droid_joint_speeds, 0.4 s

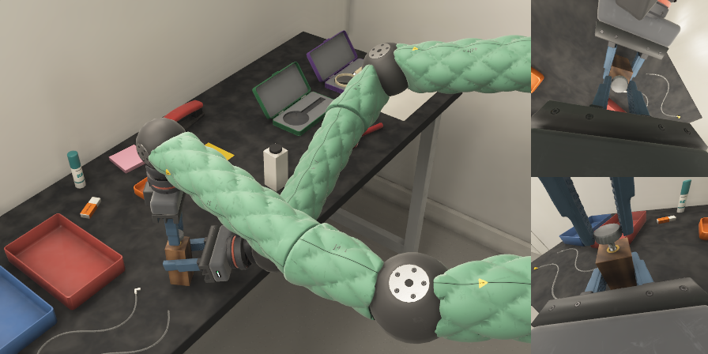R joints 64 46 -90 98 -15 -67 -78, 940 -282 62, 95 -24 -21, -24 -97 0, 40. L joints 76 -12 -71 43 64 -94 43, 928 -279 129, 0 1 -100, 16 99 1, 29. Torso joints 743. Camera 823 632 986, -6 -77 -63, -99 10 -3

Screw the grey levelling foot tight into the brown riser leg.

[0.00, 0.00, 0.00, 0.00, 0.00, 0.00, 0.00, 0.73, 0.05, 0.01, -0.12, 0.00, 0.14, 0.05, -2.04, 1.00, 0.000]
